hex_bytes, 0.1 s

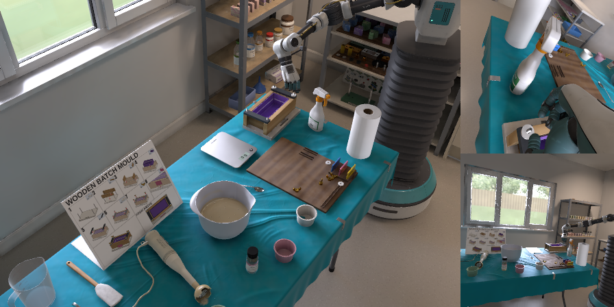R 319 1306 1914, 11 99 3, 30 -1 -95, 15, tips 17 26 106, 17 68 107, 6 43 74, -10 40 66, -21 39 60. Base. Camera 1434, 0 67 74, 100 0 0

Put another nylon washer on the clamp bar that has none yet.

8127FF7F5800800800D7E80080080080080080080080080080080080080080080080D7DC822
